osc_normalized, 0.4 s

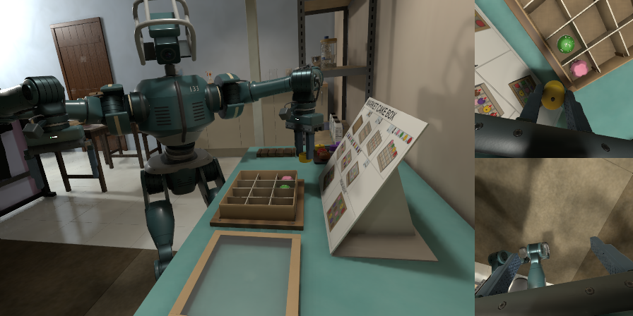R 397 -338 163, 0 0 -100, -1 -100 0, 110. L 471 287 125, 0 0 -100, -99 -14 0, 33. Base. Camera 1153 -169 373, -90 32 -29, 36 93 -9

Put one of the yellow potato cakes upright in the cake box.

[0.000, 0.000, 0.000, 0.000, 0.000, 0.000, -1.00, 0.240, -0.493, -0.183, 0.003, 0.001, -0.028, 0.43, 0.000, 0.000, 0.000]
